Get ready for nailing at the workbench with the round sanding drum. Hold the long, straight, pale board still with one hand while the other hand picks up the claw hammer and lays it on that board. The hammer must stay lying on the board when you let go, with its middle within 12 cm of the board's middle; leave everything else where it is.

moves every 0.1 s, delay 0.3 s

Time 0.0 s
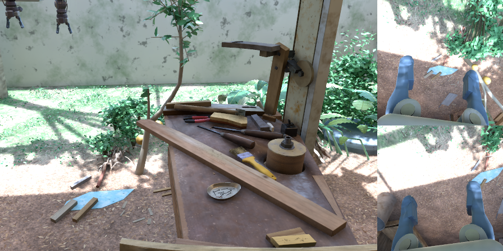C525 R225585793500600500599500515072e179492798 L288598830500600500599500515072e294483823

hold
B501500500
B503501500
B507502501
B510502502
B514503502
B518504503
B521505503
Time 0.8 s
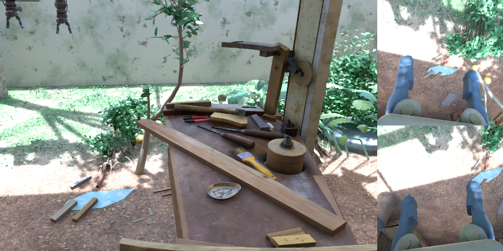C525 R225585792500600500599500515072e180492797 L288598829500600500599500515072e294483822

B524506504
B527507504
B531507505
B534508505
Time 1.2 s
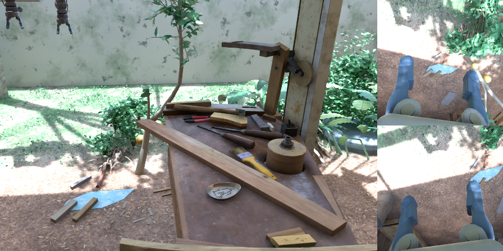C525 R229585786500600500599500515072e183492790 L291598823500600500599500516072e297483816

B537508505
B540509506
B543510506
B546511507
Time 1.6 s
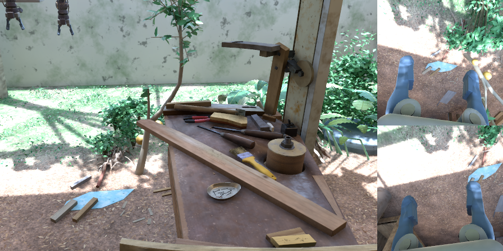C525 R234585774500600500599500517072e189492778 L297598813500600500599500517072e303483805

B549512507
B552513508
B554513508
B557513509
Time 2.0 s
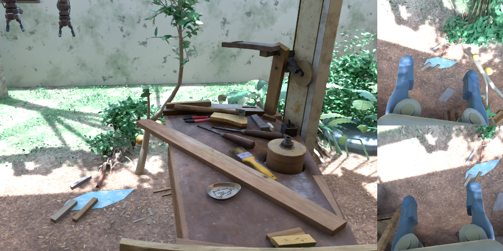C525 R241585760500600500598500518072e197492761 L303598800500600500598500518072e310483790

B559514509
B561515509
B563515509
B565515510
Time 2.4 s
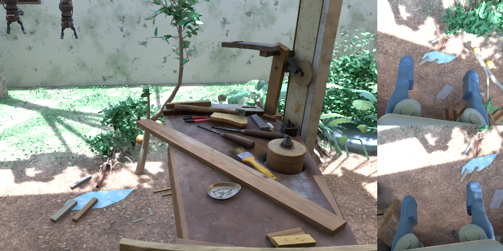C525 R254585738500600500598500521072e208492739 L315598779500600500598500521072e321483771

B567516510
B569517510
B571517510
B572517511
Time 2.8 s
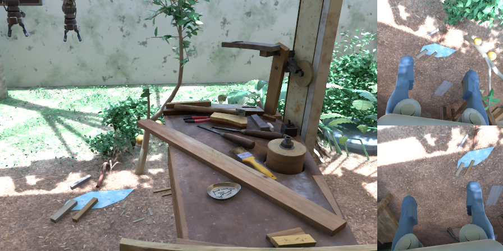C525 R268585714500600500597500523072e222492714 L327598757500600500597500524072e333483750

B573518511
B574518511
B575518511
B576518512
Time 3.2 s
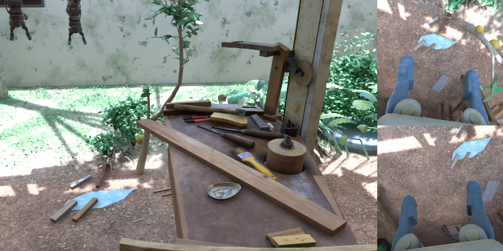C525 R284585688500600500596500526072e238492687 L342598732500600500596500526072e348483726

B577519512
B578519512
B578519511
B578519511
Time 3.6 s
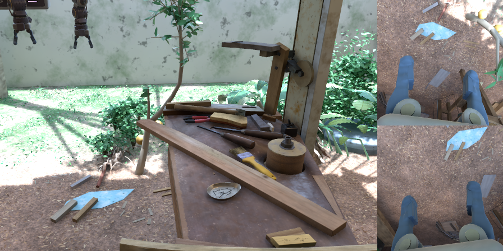C525 R302585661500600500596500530072e256492659 L358598707500600500596500530072e365483701

B578519512
B578519512
B577518512
B577518511
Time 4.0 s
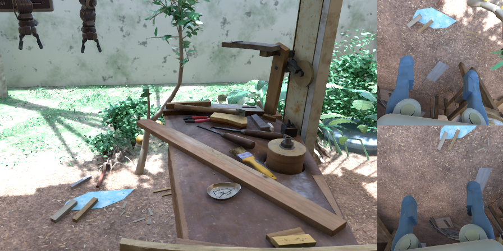C525 R321585634500600500595500533072e276492630 L377598682500600500594500533072e384483675

B577518511
B576519511
B575519511
B574518511
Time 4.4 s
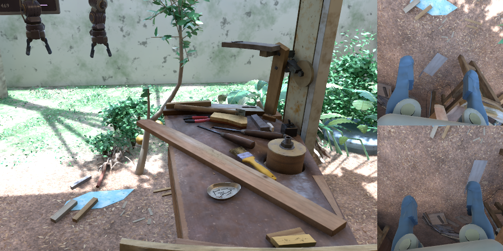C525 R342585607500600500593500536072e297492601 L395598657500600500593500536072e403483651

B573517511
B571517511
B569517511
B568516510
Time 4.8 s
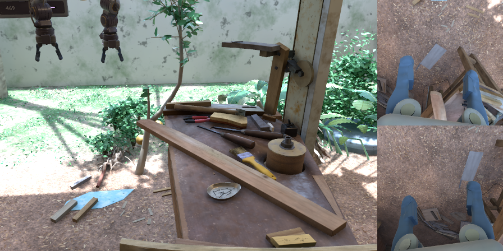C525 R363585582500600500592500539072e318492575 L415598633500600500592500539072e422483627

B567516510
B565516510
B562515509
B560514509
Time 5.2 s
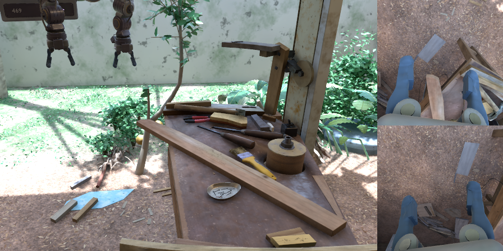C525 R383585559500600500591500542072e338492550 L433598612500600500591500542072e441483607

B558514509
B556513508
B553513508
B550512508
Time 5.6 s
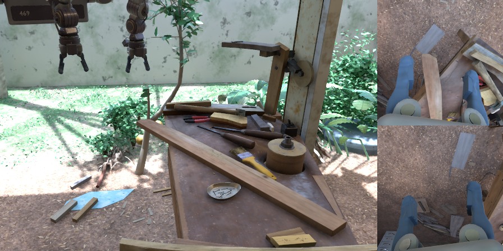C525 R399585541500600500590500544072e357492529 L448598596500600500590500544072e458483588

B548511507
B545510506
B542510506
B539510506
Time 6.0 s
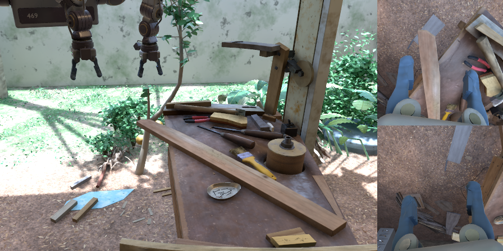C525 R418585522500600500589500546072e373492512 L465598578500600500589500546072e473483573

B536509506
B533507505
B529506504
B526506504
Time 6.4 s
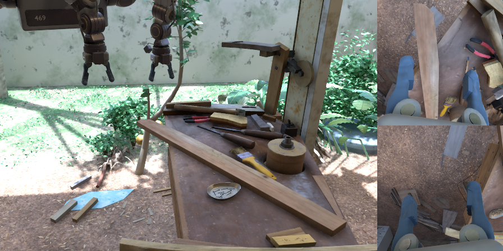C525 R431585509500600500588500548072e387492498 L477598566500600500588500548072e485483561

B523506503
B519505503
B516504502
B512503502
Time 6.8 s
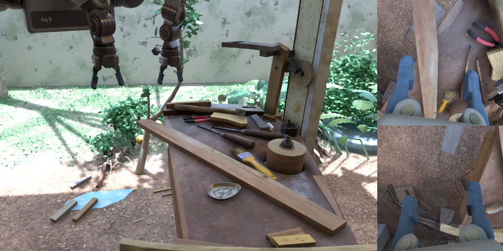C525 R440585500500600500587500549072e396492488 L486598557500600500587500549072e494483552

B509502501
B506501501
hold
hold
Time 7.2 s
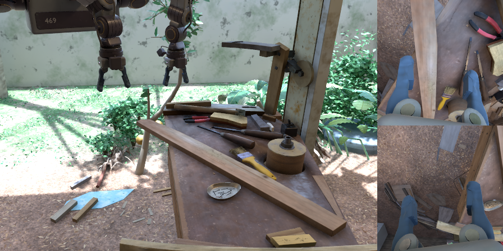C525 R446585495500600500587500550072e402492483 L491598553500600500587500550072e499483548

hold
R500501500
R500504500e500505500 L500505500e500505500
R500512500e500512500 L500512500e500512500
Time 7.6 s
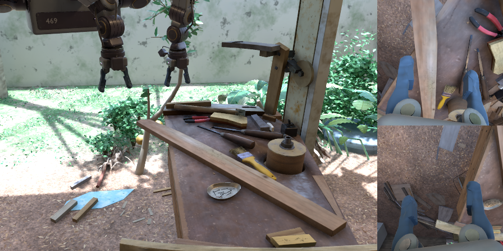C525 R447585494500600500587500550072e403492482 L492598552500600500587500550072e500483547

R500521500e500521500 L500521500e500521500
R500529500e501528500 L500529500e502529499
R500534500e502532500 L500534500e503534498
R500534500e502532500 L500534500e503534498
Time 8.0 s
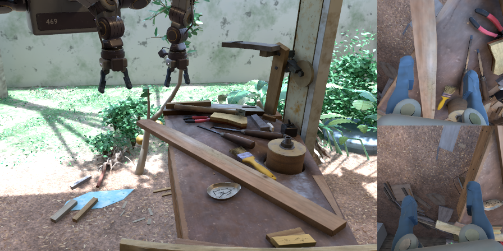C525 R447586494500600500587500550072e403494482 L492599552500600500587500550072e500484547

R500531500e501530500 L500531500e501531499
R500528500e500528500 L500528500e500528500
R500527500e500528500 L500527500e500527500
R500526500e500527500 L500526500e500526500
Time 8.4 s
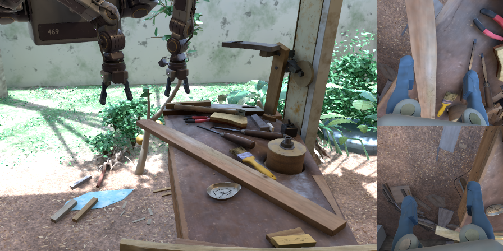C525 R447597494500600500587500550072e404503482 L492610552500600500587500550072e501495546

R500526500e500526500 L500526500e500526500
R500524500e499525500 L500524500e499524501
R500519500e498521501 L500519500e496518503
R500511500 L500511500
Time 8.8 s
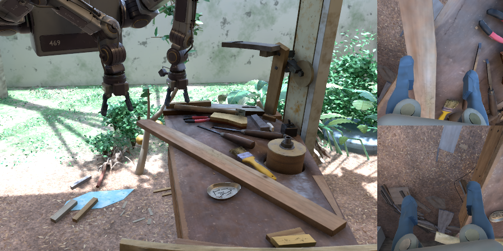C525 R447606494500600500587500550072e404512482 L492619552500600500587500550072e501504546

hold
hold
hold
R500503504502500498480 L501501502499498500478
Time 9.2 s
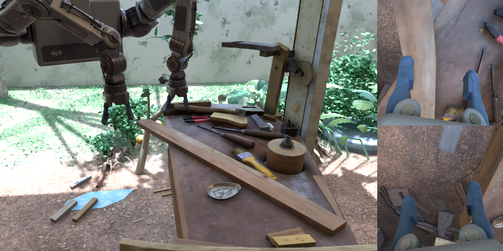C525 R447613494500600500587500550072e403519482 L492626552500600500587500550072e500510547

R500506508503499495500 L502501504499496501500
R501511517507499491500 L505501508497492502500
R501515524510498487500 L508501511495488503500
R501517530513498483500 L511501516494483503500
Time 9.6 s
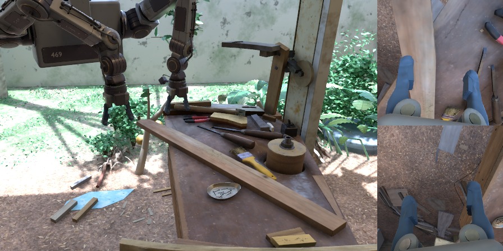C525 R447613495501600501587499550072e403520482 L492626552500600500586500551071e500510547

R501518533514497481500 L513501519493480504500
R501519535514497480500 L513501520492478504500
R501519535514497480500 L514501520492478504500
R502519535515498480500 L514501521492478504500
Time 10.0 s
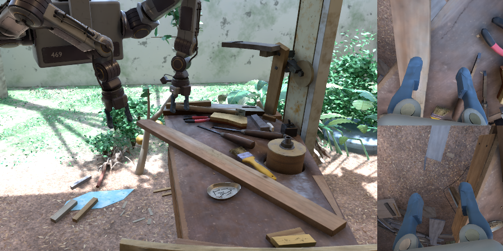C525 R447617501513599510585484551052e400523476 L494626555498600495580505560050e504511554

R501519535515498480500 L514501521492478505500
R501519534515498480500 L514502521492478505500
R500518535515498480500 L514502521492478504500
R501518534515498480500 L516502521492479504500
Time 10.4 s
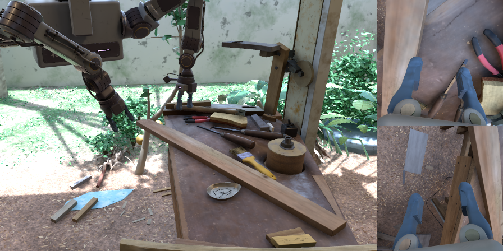C525 R448624513535589527575455548052e396533469 L499626562495599484560515578050e508511568

R500518534515498480500 L519502521492480503500
R500518534514498480500 L526502523493484503500
R500518534514498479500 L533503524494487502500
R500518533514497479500 L540505525495490501500e505513512
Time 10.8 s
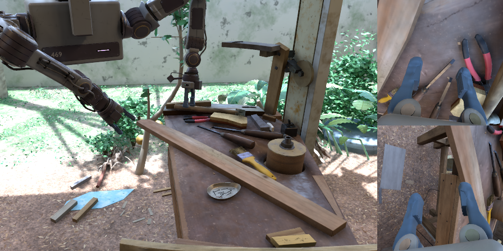C525 R448630525552574542562433540052e391548464 L504627569495596474538526589050e510513579

R500518533514497479500 L545506525495493500500e506516512
R500518533514497479500 L548506526496495499500
R499518534515498480500 L550506526496495499500
R499518534515498480500 L550506527496495499500
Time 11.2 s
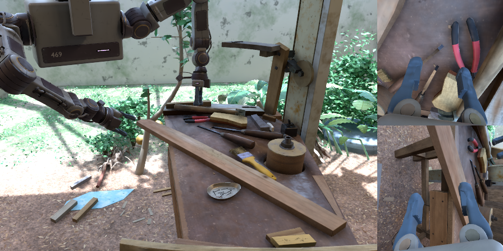C525 R448635534564556553547417531052e386566465 L513628576497594467525532591050e511516586

R499517534514498479500 L550506526496495499500
R498517533514497480500 L547506524497496499500
R498516531513498481500 L542505521497496499500e503526516
R498512525511498485500 L532504516498497499500
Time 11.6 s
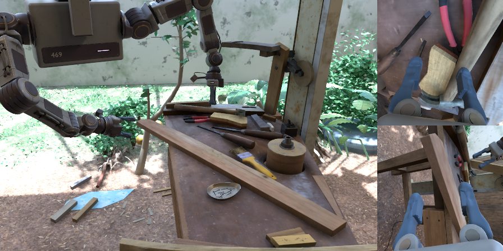C525 R448641546573528563524404516052e382584473 L531630585499593462519537591050e513522591

R498509518507499489500 L522503512
R499505510504499493500 L512502506499498499500
hold
R500501501
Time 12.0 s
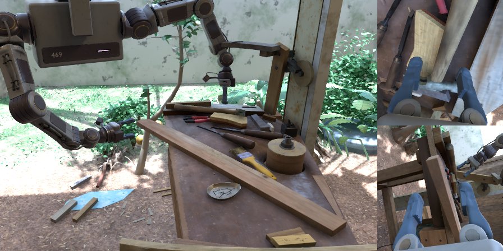C525 R448646556574504567504400502052e379599488 L544631592501591459516540590050e513530597

L501500500500500499500
hold
hold
R503500502
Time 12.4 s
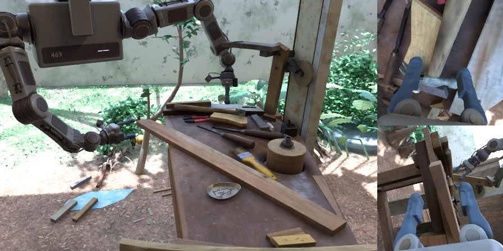C525 R448647558574499567500400500052e378602494 L546632593502591459515541590050e513533598

R507500506
R514500512 L502502499500500501500
R520500517 L504505497500501502500
R525500521 L508511494499502504500
R525500522500500501460 L511515491499503505500
R521500518500500501460 L512518490499503505500
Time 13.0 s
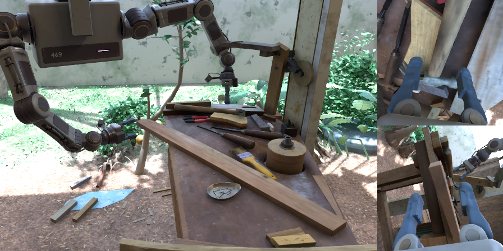C525 R449647559574499567500400500052e379603495 L546632593502591459515540590050e514533598

R515500513500500501460 L510518489499502505500
R509500507500500500460 L507517490
R504500503500500500463 L504515491
L502512494
